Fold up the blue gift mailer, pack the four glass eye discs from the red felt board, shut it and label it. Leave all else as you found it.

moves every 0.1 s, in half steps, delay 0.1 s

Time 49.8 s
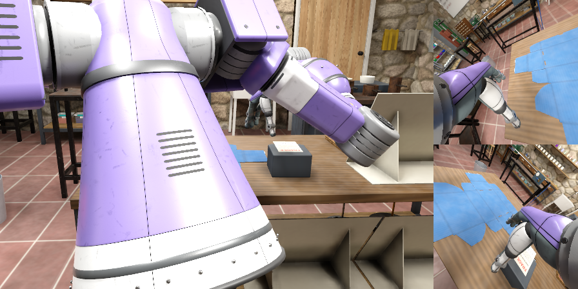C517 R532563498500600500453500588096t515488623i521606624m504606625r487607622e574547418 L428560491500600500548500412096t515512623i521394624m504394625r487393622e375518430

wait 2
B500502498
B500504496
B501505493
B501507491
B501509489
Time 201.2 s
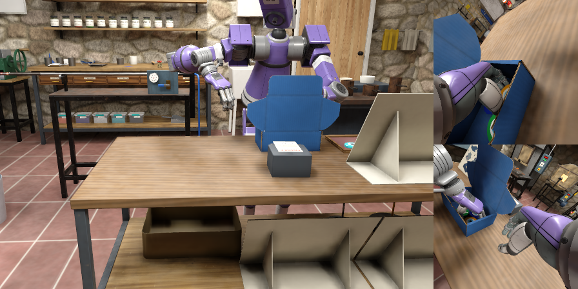C517 R511565594519598503551493414024t515527625i521566625m504566625r488567622e455528678 L556599591505600496560500580051t514488624i524421625m506423625r490457556e634562648

Lt500496500i500502500m500502500
L500498500t500501500i500499500m500499500
Lt500501500i500499500m500499500
Lt500502500i500498500m500498500
Lt500502500i500498500m500498500
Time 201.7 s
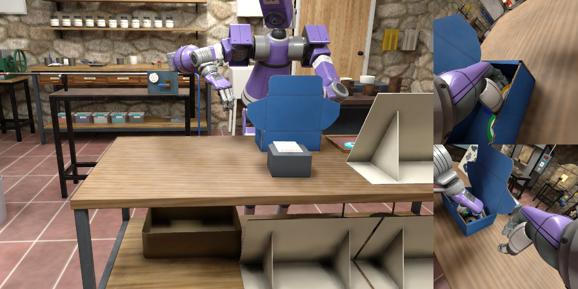C517 R511565594519598503551493414024t515527625i521566625m504566625r488567622e455528678 L556598591505600496560500580055t514490624i524419625m506421626r490457556e634562648

Lt500505500i500495500m500493500r500501502
Lt500508500i500491500m500489500r500501505
Lt501508500r500501505
Lt501506500r500501506
Lt501504500r500501505
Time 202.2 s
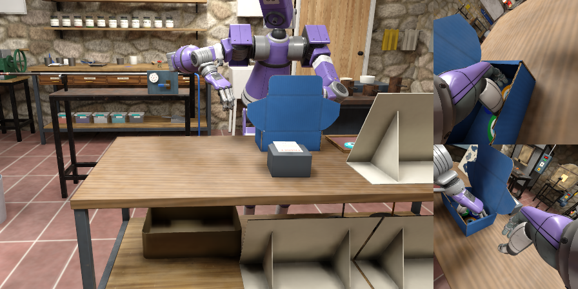C517 R511565594519598503551493414024t515527625i521566625m504566625r488567622e455528678 L556598591505600496560500580073t514498625i524410625m506410626r490458561e634562648

Lr500501504
L500492500t501501499
L500456500t501497500
L501420499t500495500i500503500m500503499
L510406496t500489501i500506500m500506499r500500498
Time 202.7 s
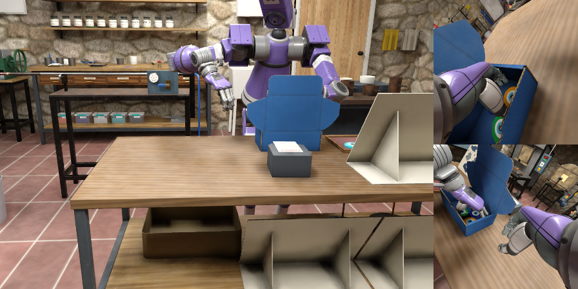C517 R511565594519598503551493414024t515527625i521566625m504566625r488567622e455528678 L556592591505600496560501580074t515499624i524410625m506410626r490460565e634561647

L521416493501502499500t500487500i500507500m500507499r500500497
L547442490501510499500t500502500i500497500m500497500r500500501
L574468489500514500500e566478502
L595486491500514500500
L603490494500514500500
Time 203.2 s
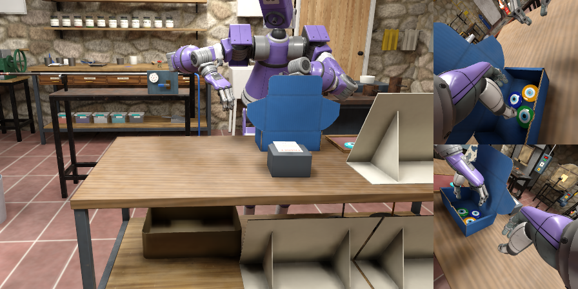C517 R511565594519598503551493414024t515527625i521566625m504566625r488567622e455528678 L571576588505600495567500575071t515496625i524410625m506410625r490460566e646552644

L605494495500514500500
L608496495501512499500
L606496496501512499500
L605498498500514500500
L606502505501514501500
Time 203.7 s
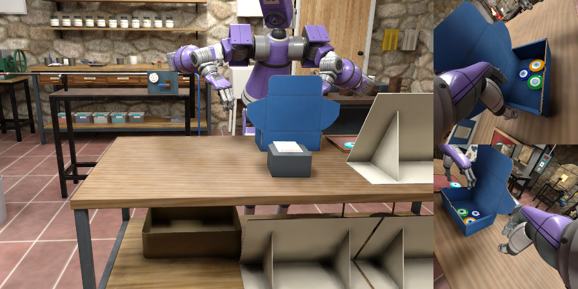C517 R511565594519598503551493414024t515527625i521566625m504566625r488567622e455528678 L599575587505600494576501565072t515497625i524410625m506410625r490460566e667549654

L606506511503512500500
L605510515501512499500
L603512513500512500500
L591520495500514500500
L577526472500516500500
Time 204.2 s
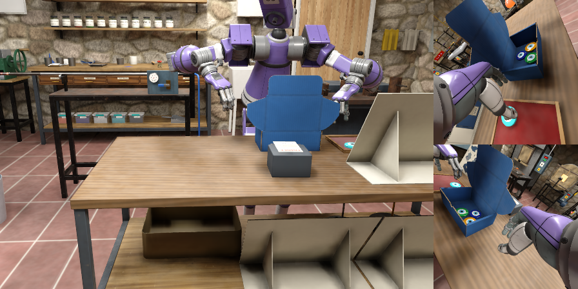C517 R511565594519598503551493414024t515527625i521566625m504566625r488567622e455528678 L624577590504600494582501557072t515497625i524410625m506410625r490460566e680547665

L557536444501516499500
L540538427501514499500
L519528448
L506510480499502499500
hold
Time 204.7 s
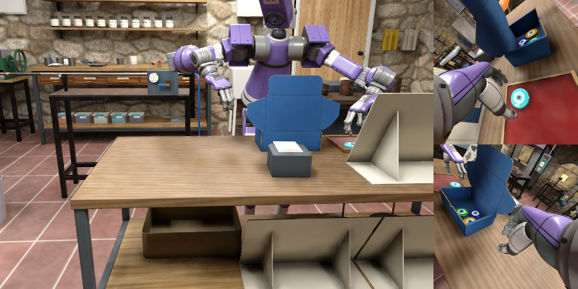C517 R511565594519598503551493414024t515527625i521566625m504566625r488567622e455528678 L636585577503600494588500548072t515497625i524410625m506410625r490460566e675546659

hold
L494536503
L490568507
L493570507
L497550503e496512504
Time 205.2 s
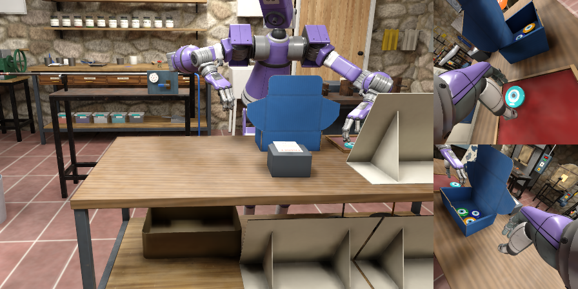C517 R511565594519598503551493414024t515527625i521566625m504566625r488567622e455528678 L634595578503600494588500548072t515497625i524410625m506410625r490460566e674551661

L500526500
hold
hold
L500502500t500499500i500503500m500503500
Lt500493500i500508500m500508500
Lt500489500i500512500m500512500
